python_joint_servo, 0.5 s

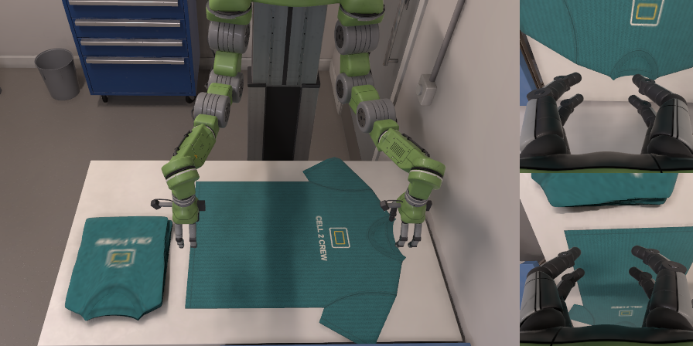R joints 12 22 69 16 129 136 -63, 605 -308 199, 0 0 -100, -100 0 0, 73, tips 18 -44 147, 18 44 147, -18 44 147, -18 -44 147. L joints 12 22 64 24 125 142 113, 604 306 200, 0 0 -100, -100 0 0, 73, tips 18 45 147, 18 -44 147, -18 -45 147, -18 45 147. Torso joints 729. Base. Camera 1385 -154 1336, -66 3 -75, 2 100 3
right.servo_j([0.209, 0.388, 1.201, 0.276, 2.249, 2.378, -1.102])
right.gripper.move(0.073)
right.move_thumb(0.018, -0.044, 0.147)
right.move_index(0.018, 0.044, 0.147)
right.move_middle(-0.018, 0.044, 0.147)
right.move_ring(-0.018, -0.044, 0.147)
left.servo_j([0.205, 0.383, 1.119, 0.417, 2.176, 2.477, 1.971])
left.gripper.move(0.073)
left.move_thumb(0.018, 0.045, 0.147)
left.move_index(0.018, -0.044, 0.147)
left.move_middle(-0.018, -0.045, 0.147)
left.move_ring(-0.018, 0.045, 0.147)
torso.move(0.729)
base.move(0.000, 0.000, 0.000)

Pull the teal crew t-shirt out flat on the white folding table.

right.servo_j([0.191, 0.448, 0.988, 0.347, 2.348, 2.230, -0.984])
right.move_thumb(0.018, -0.045, 0.147)
right.move_index(0.018, 0.045, 0.147)
right.move_middle(-0.018, 0.045, 0.147)
right.move_ring(-0.018, -0.045, 0.147)
left.servo_j([0.190, 0.448, 0.891, 0.498, 2.288, 2.321, 2.097])
left.gripper.move(0.072)
left.move_thumb(0.018, 0.044, 0.147)
left.move_index(0.018, -0.043, 0.147)
